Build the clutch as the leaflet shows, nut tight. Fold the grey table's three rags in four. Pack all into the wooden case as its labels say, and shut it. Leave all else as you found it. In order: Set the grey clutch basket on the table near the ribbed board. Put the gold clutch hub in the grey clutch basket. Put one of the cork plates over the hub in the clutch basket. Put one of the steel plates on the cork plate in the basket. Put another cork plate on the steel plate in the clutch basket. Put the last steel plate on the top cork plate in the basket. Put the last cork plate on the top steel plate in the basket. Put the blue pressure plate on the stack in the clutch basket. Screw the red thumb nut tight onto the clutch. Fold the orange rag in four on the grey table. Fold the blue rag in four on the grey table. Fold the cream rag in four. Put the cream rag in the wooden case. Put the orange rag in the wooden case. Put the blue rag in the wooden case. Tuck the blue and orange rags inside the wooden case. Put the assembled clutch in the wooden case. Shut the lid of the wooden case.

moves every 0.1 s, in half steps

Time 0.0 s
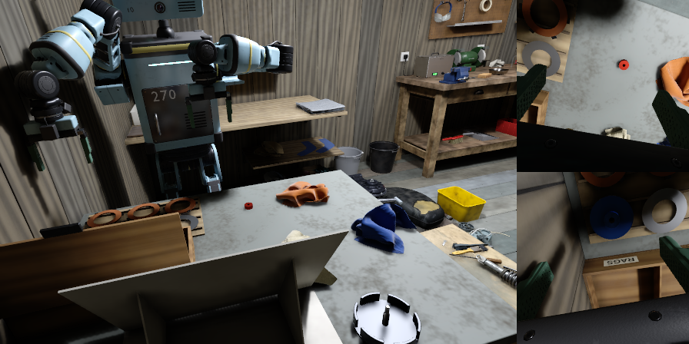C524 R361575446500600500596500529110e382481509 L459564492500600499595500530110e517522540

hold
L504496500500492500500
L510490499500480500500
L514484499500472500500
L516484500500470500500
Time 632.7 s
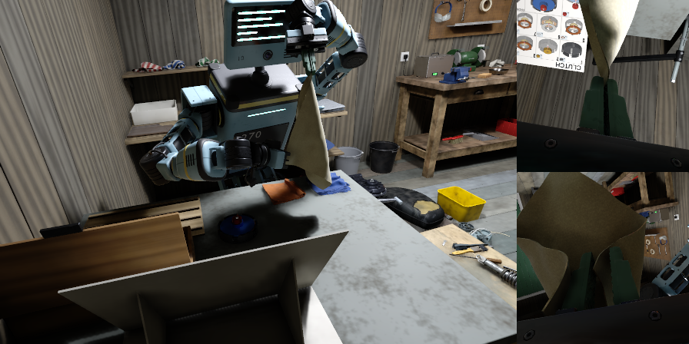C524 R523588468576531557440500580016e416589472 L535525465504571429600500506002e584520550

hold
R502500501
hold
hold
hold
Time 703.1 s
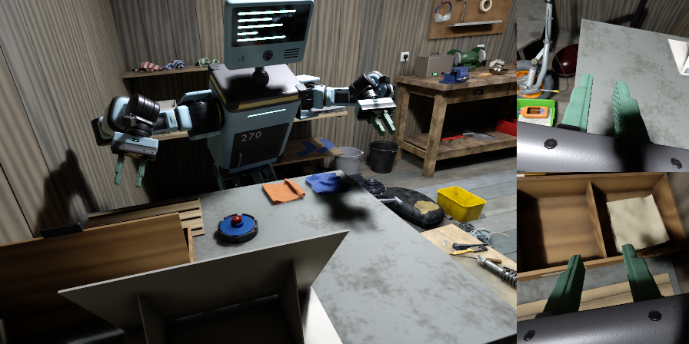C524 R410584428486575435408467481040e363569511 L593573469512546412401500487022e628570578

R560512558513514493500
R561514559514514492500
R560514558514514492500
R560512560514516492500
R560512560516516491500
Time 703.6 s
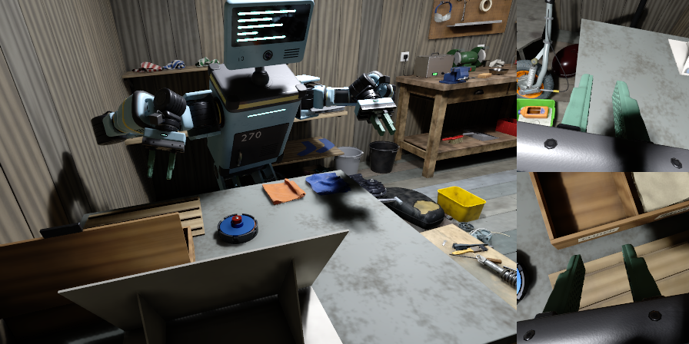C524 R426587444484583446403476491040e368566503 L593573469512546412401500487022e628570578

R561512559516514491500
R561512559514514492500e531478464
R559514559514514492500
R559512559514516492500
R561512559514516492500
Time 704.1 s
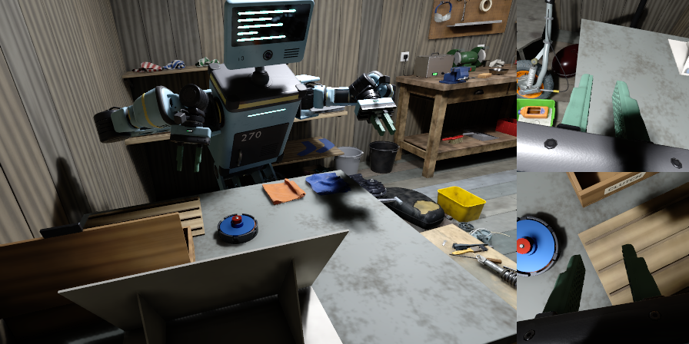C524 R442590460485590459401484502040e377561493 L593573469512546412401500487022e628569578

R561512559514514492500
R560512560514514492500e547478464
R560512560514514492500e550476466
R561512559514514492500
R558522557514516492500
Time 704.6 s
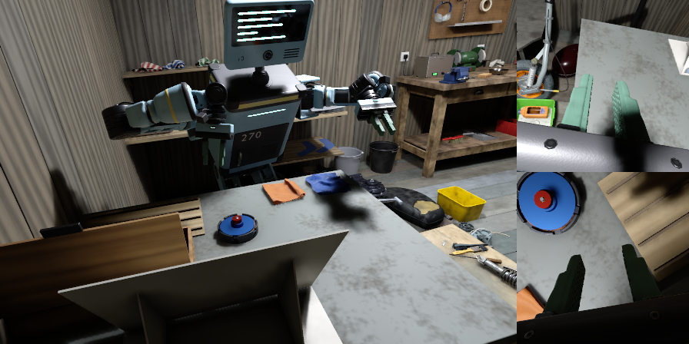C524 R459593475487595472401490514040e391555483 L593573469512546412401500487022e628570578

R554532555512516491500
R552538556509516491500
R550538555508514493500e557496474
R553536554510514494500e562496474
R553536554511514492500e563502477
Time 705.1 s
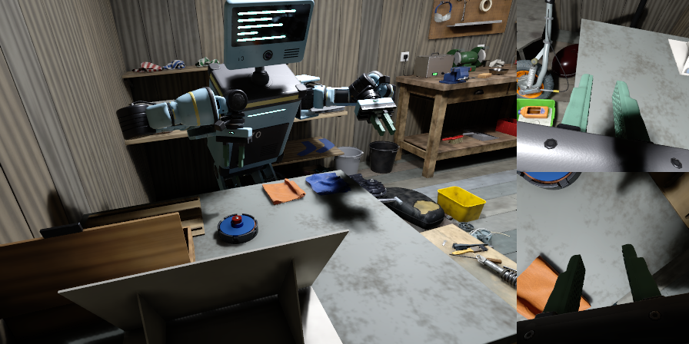C524 R472602489490598481404495526040e406554475 L593573469512546412401500487022e628569578

R552538556509516491500e564508478
R552536556509516491500e563508480
R553536554508514493500
R553536554508514493500
R553536554509516491500
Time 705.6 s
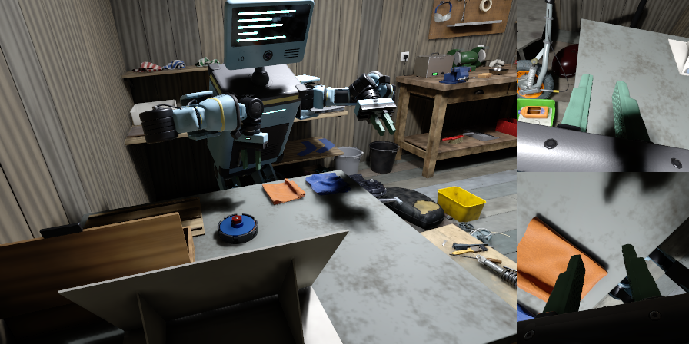C524 R487613505494599491409499540040e425557470 L593573469512546412401500487022e628570578

R550534550509514491500
R530520532506508497500
R509506512
R500500500501500498500
hold
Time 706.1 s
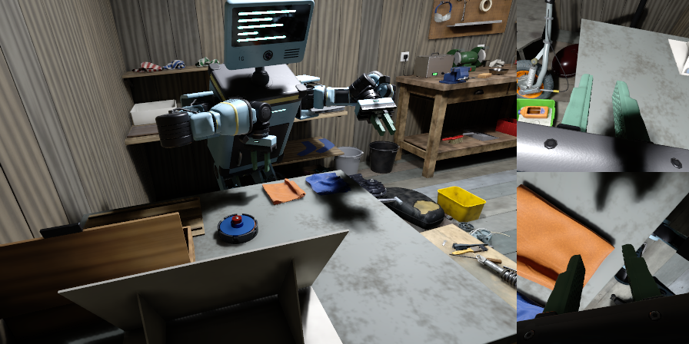C524 R494617512497600496412500547040e434560468 L593573469512546412401500487022e628570578

R500504500
R503518506499500497500
R505534512501500494500
R507542513501500494500e505526496
R507542513501500494500e505526496
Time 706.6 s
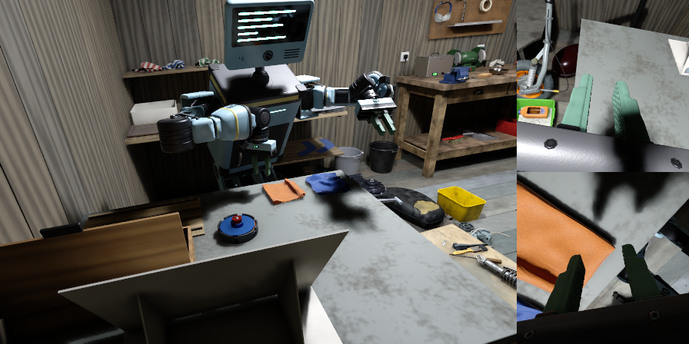C524 R495623514501600496412503547040e435564468 L593573469512546412401500487022e628570578

R507542513501498494500e504526497
R507540513504498493500
R505536507
R501532503
R500526500
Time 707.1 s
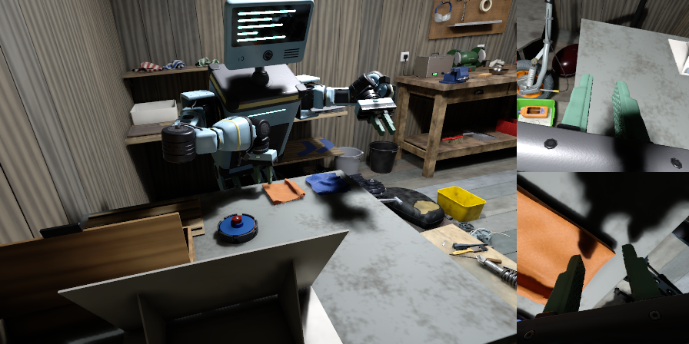C524 R497633516505600498411505546040e435571468 L593573469512546412401500487022e628570578

R500524500
R500516500
hold
hold
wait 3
R500504500
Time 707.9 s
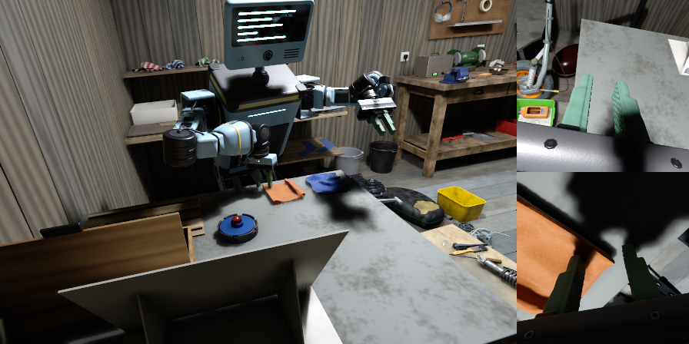C524 R496637516505600498411505546040e435574468 L593573469512546412401500487022e628570578

R500506500
R500506500
R500504500500500500493
R500502500
hold
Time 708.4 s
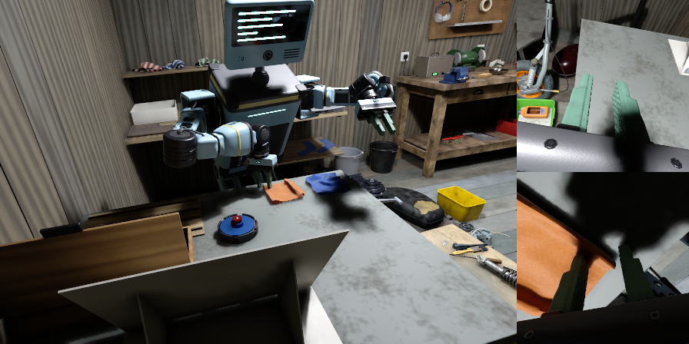C524 R497638516505600498411506546033e435574468 L593573469512546412401500487022e628570578

hold
R500504500500500500494
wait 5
R497506501
hold
hold
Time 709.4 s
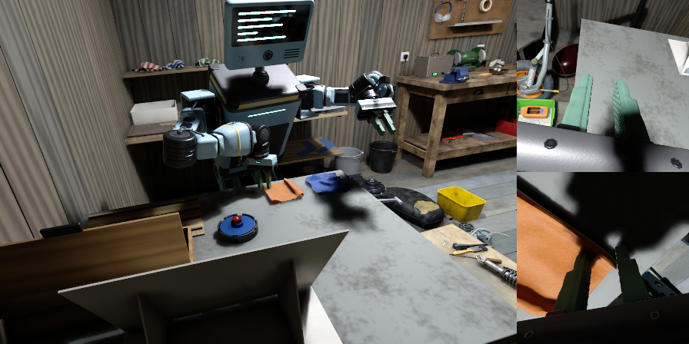C524 R497638516506600497411507546027e435574468 L593573469512546412401500487022e628570578

R499504502501500503497
R499504502501500503490
hold
R497506501
hold
R497506501500500500495
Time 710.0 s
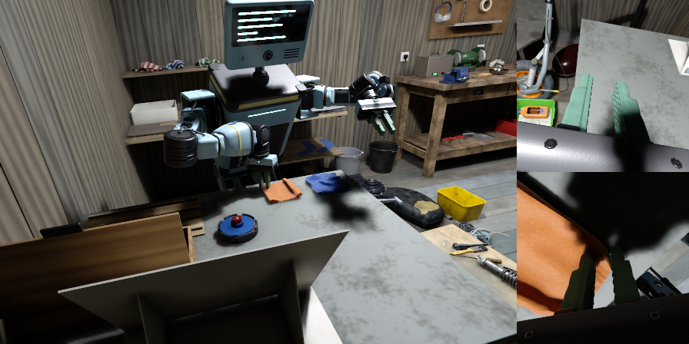C524 R497638516505600497411506546017e436574468 L593573469512546412401500487022e628570578

hold
hold
R497504501
R497504501502500501495
R498506499
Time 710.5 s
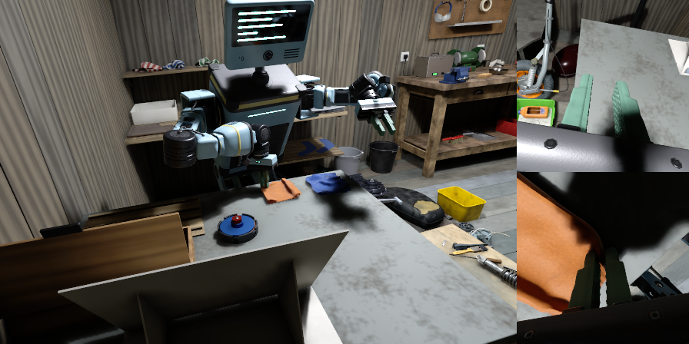C524 R497638516506600497411507546008e436574468 L593573469512546412401500487022e628570578

hold
hold
hold
R497504501
hold
R498506499
hold
hold
hold
hold
hold
hold
R497504501
hold
R498506499
hold
hold
hold
hold
hold
hold
R498504499
hold
hold
R498506499
hold
hold
hold
hold
hold
hold
hold
hold
hold
hold
hold
hold
R498504499
hold
R498506499
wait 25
R500502500
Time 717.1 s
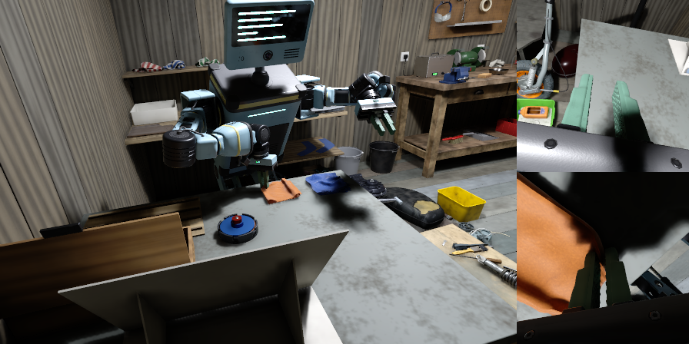C524 R497638516506600497411507546008e435575468 L593573469512546412401500487022e628570578

R497502501500500504500
hold
R497502501501502503500
R497502501501502503500
hold
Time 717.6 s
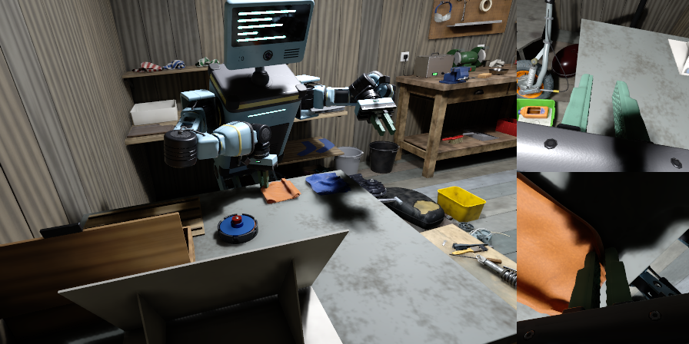C524 R496638516504600497412505547008e436574468 L593573469512546412401500487022e628570578

hold
R500502500500500500497
hold
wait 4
R498502499500500500508
R498502499500500500490
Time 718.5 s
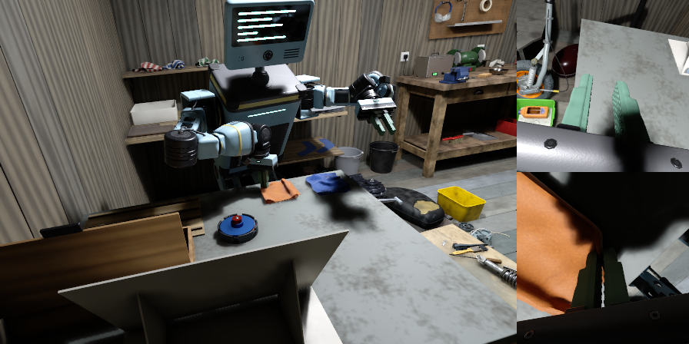C524 R497638516504600497412505547006e436574468 L593573469512546412401500487022e628570578

hold
hold
hold
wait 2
R504480497501498503500
R509458496502498505500
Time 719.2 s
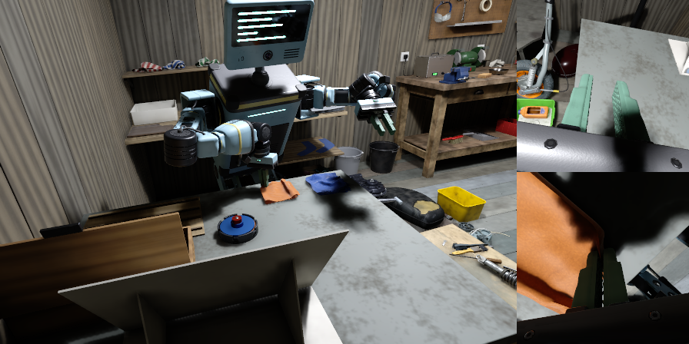C524 R497636516504600498412504546004e436573468 L593573469512546412401500487022e628570578

R512446495502498505500
R513446493503500504500
R513448493501500503500
R513452493e511464504
R514454492498500504500e512464502
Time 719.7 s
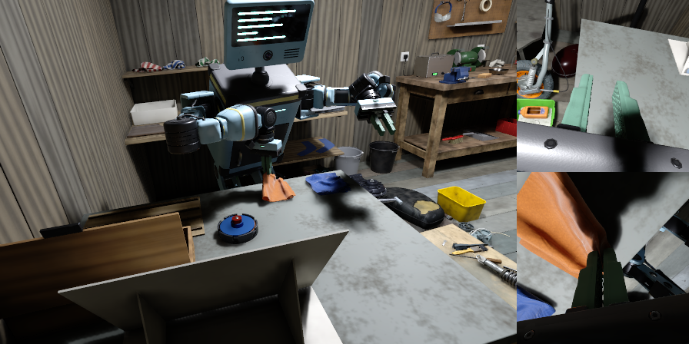C524 R501621514500600499411501546004e439564468 L593573469512546412401500487022e628570578

R515454493e514464503
R515454494499500502500
R514452492499500502500
R514456492498500504500
R514456492
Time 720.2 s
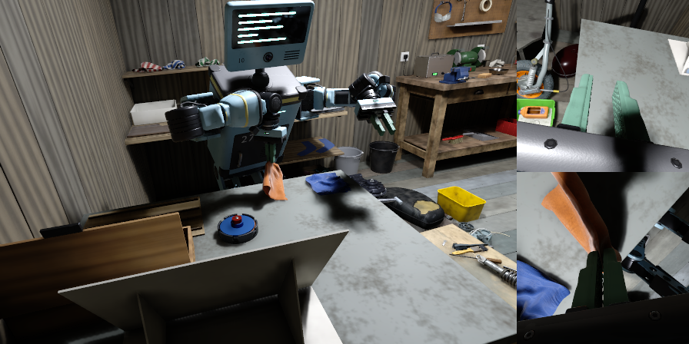C524 R504610512498600498411500546004e442556469 L593573469512546412401500487022e628570577

R510454490499498502500
R508452486497496501500
R507452483497496501500
R507452483497496501500
R507452483
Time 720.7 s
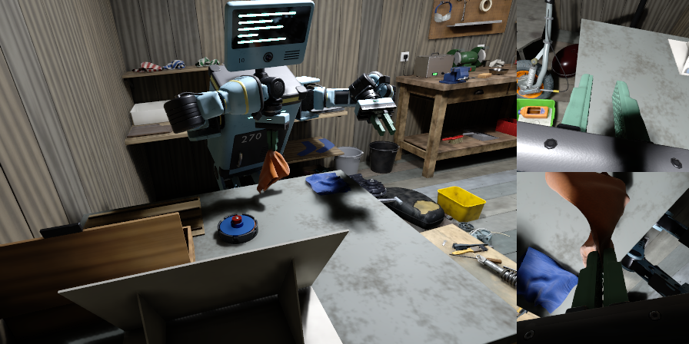C524 R507595508498600495410500543004e443549471 L593573469512546412401500487022e628570577

R508450481497496501500e498456512
R507452483496496503500e494446515
R503454481496496503500e491456513
R489464474497490501500 L500506500502500501500
R474470463497484501500 L500500500
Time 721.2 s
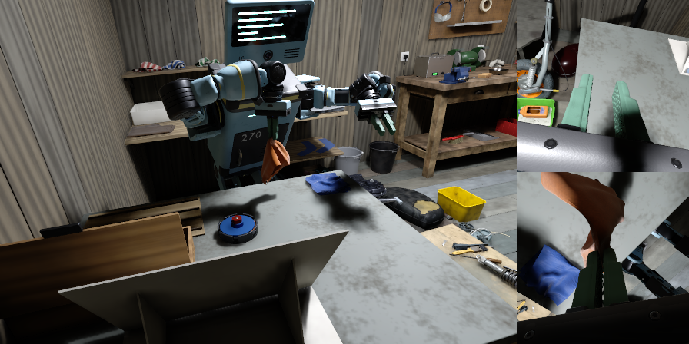C524 R506584502497600493407500538004e440540474 L593573469511547412401500487022e628570578

R465476460496480503500
R465476460495480502500
R467476459495480502500e451490505
R467478459495480502500e453482511
R466478461495480502500e456488510
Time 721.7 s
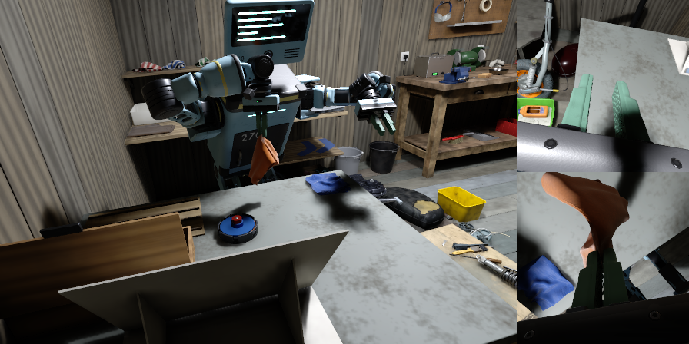C524 R497577491497599488402500520004e428539475 L593573469511547412401500487022e628569578

R465478460495480502500
R458484461496478503500
R450490462496478503500
R443494462496478503500
R443494462496478503500
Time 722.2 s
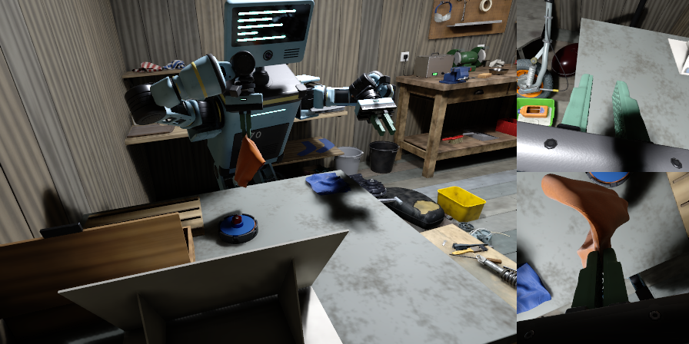C524 R484574481499599484400498500004e414542476 L593573469511547412401500487022e628570578

R443494462496478503500
R444494460496480503500e438508521
R443494462496478503500e437502527
R445494463495478502500e443508526
R445494463495478502500
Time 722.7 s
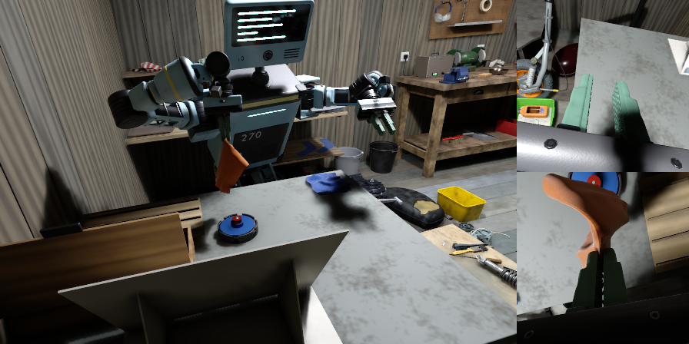C524 R470573471500598481402497482004e398545481 L593573469511547412401500487022e628570578

R444494460496478503500
R444494460496478503500
R444494460496478503500
R442498457498480504500
R439502453498482504500
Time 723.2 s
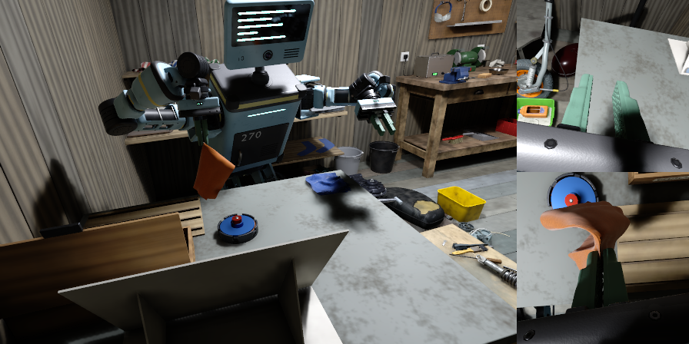C524 R453572459502598479408494462004e386552487 L593573469511547412401500487022e628569578

R436504451500482504500
R436504451500482504500
R438504450500482504500
R438506450498482504500
R438504450498482504500e478510520
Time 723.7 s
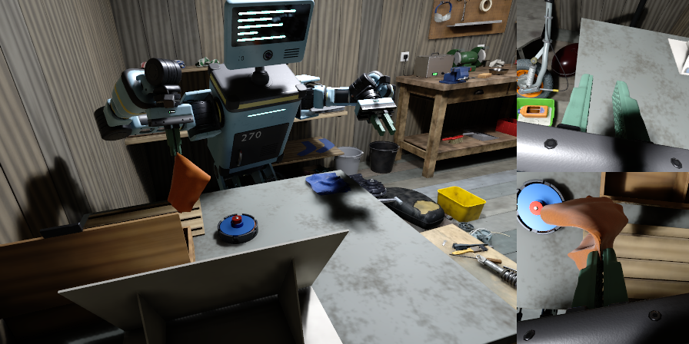C524 R438573448503598479415491448004e379558492 L593573469511547412401500487022e628569578

R438504450500482504500e481506517
R438504450500482504500
R443504455500484504500
R463502471498490504500
hold
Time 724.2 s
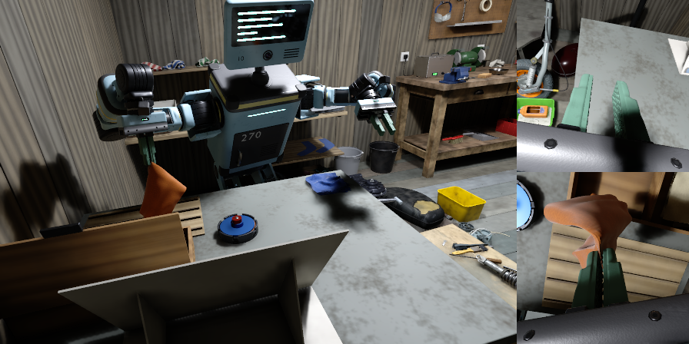C524 R423574436503598480423489437004e376559495 L593573469511547412401500487022e628569578

R500500500
hold
hold
hold
R500500500
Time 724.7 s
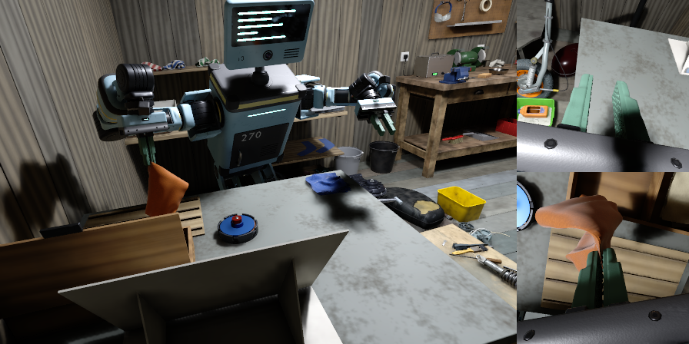C524 R423574436502598479423488437004e376559495 L593573469511547412401500487022e628569578

hold
hold
hold
hold
hold
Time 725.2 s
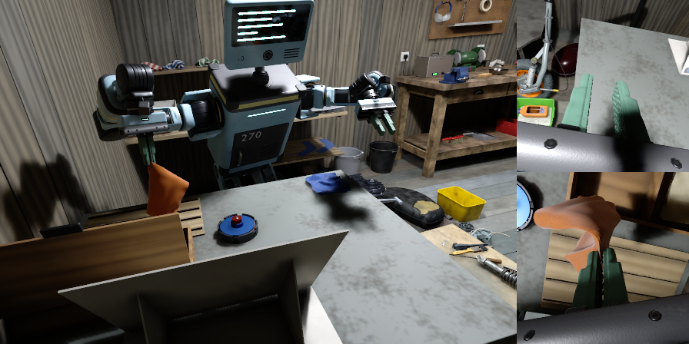C524 R423574436502598479423488437004e376559495 L593573469511547412401500487022e628569578

hold
hold
hold
hold
hold
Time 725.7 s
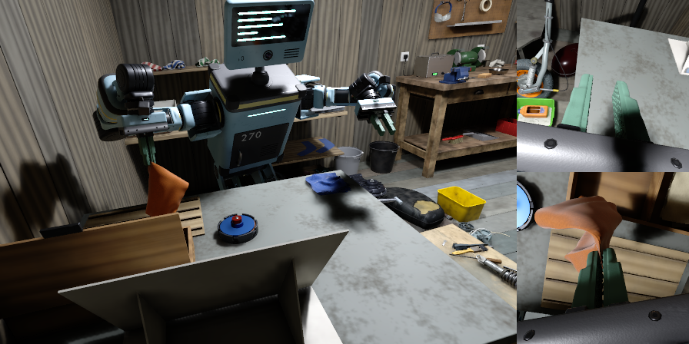C524 R423574436502598479423488437004e376559495 L593573469511547412401500487022e628569578

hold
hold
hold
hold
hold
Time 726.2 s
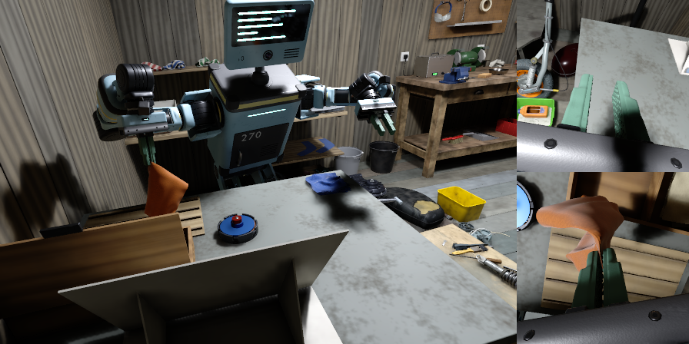C524 R423574436502598479423488437004e376559495 L593573469511547412401500487022e628569578

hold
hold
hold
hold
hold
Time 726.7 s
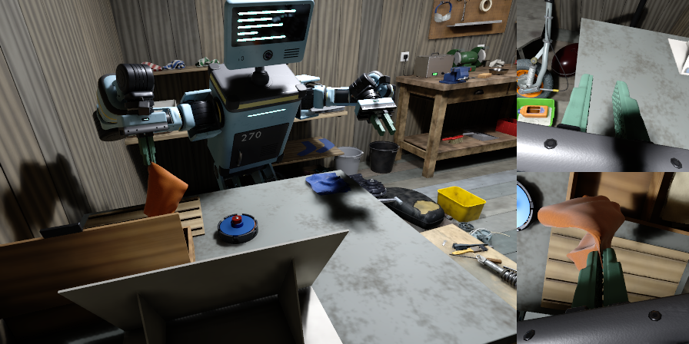C524 R423574436502598479423488437004e376559495 L593573469511547412401500487022e628569578

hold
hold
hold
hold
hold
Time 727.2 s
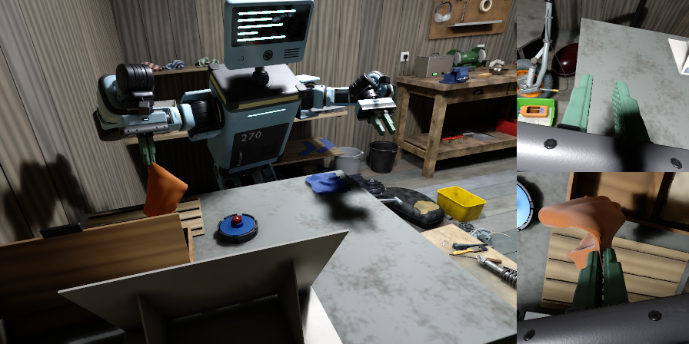C524 R423574436502598479423488437004e376559495 L593573469511547412401500487022e628569578

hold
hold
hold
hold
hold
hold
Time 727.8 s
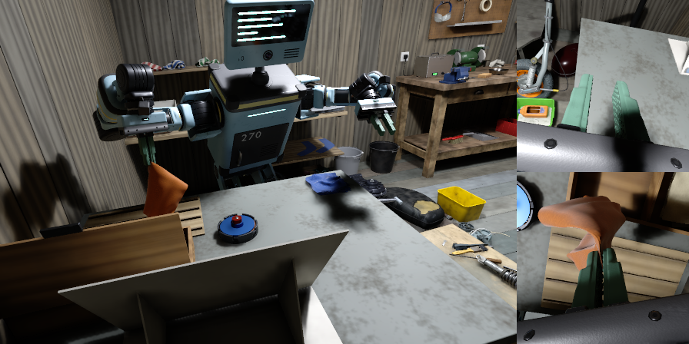C524 R423574436502598479423488437004e376559495 L593573469511547412401500487022e628569578

R495504502502494508500
R488508505504488518500
R485510506505486523500
R485510506505486523500e506488497
R487510507506488522500e504478502
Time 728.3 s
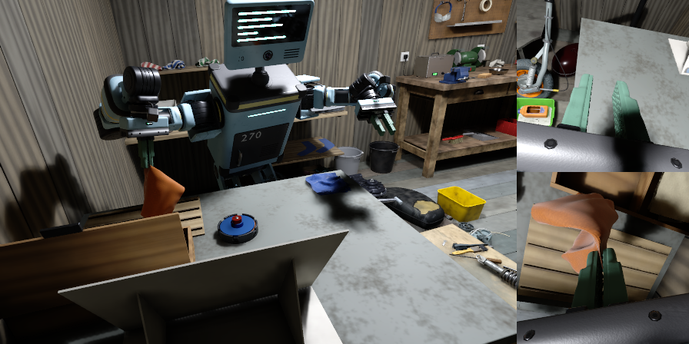C524 R420576437490598483432480430004e377558494 L593573469511547412401500487022e628570578

R485508506505488523500e502472505
R485508506505486523500e502474505
R485508506505486523500e502476505
R485508506505488521500e501476507
R485508503505488521500e503482504
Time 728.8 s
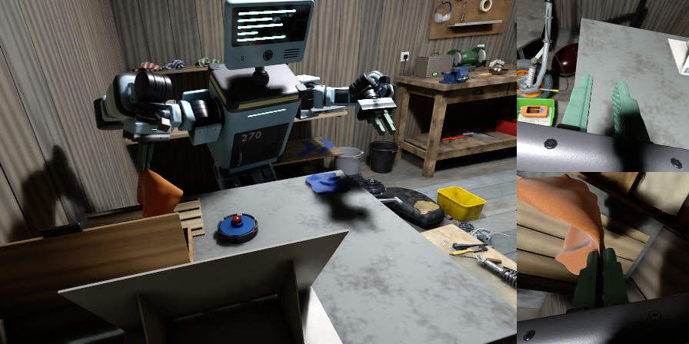C524 R416578439472595485446471421004e377551495 L593573469511547412401500487022e628569578

R484516491505490516500
R483524477505494512500
R481528469506496510500e510512485
R481528469504498509500e512518482
R480528471504498509500
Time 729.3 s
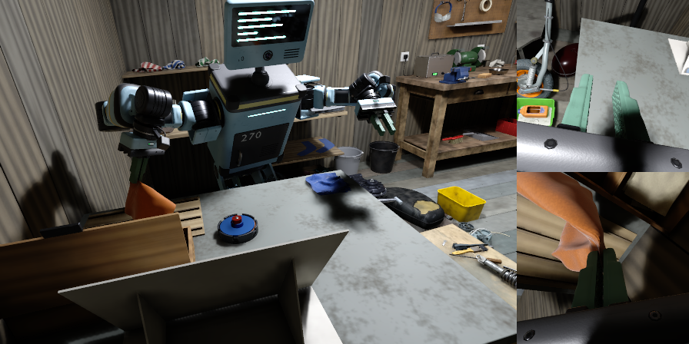C524 R411585433461591489454470417004e380552493 L593573469511547412401500487022e628570578

R480526473504496509500
R489516483
hold
hold
hold
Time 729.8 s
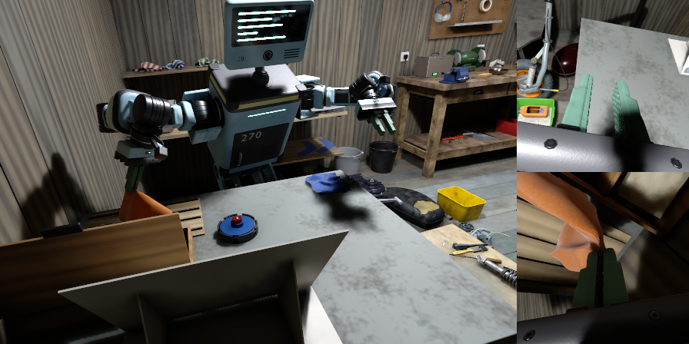C524 R409588430458590489456470415004e381553491 L593573469511547412401500487022e628570578

hold
hold
hold
hold
hold
R493510487499498502500
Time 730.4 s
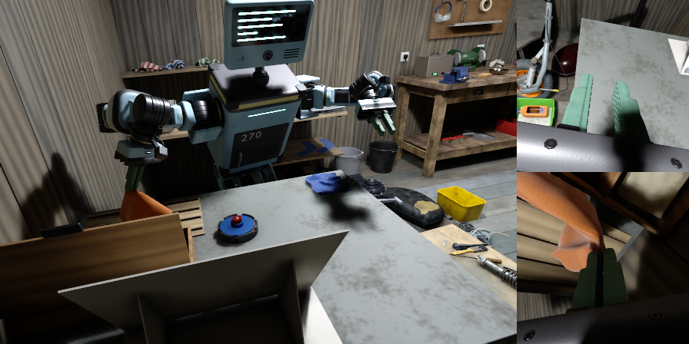C524 R409588430458590489456470416004e381553491 L593573469511547412401500487022e628570578

R486520476496498503500
R482526470496498503500
R484524471497498501500
R484524471496496503500
R484524471496496503500
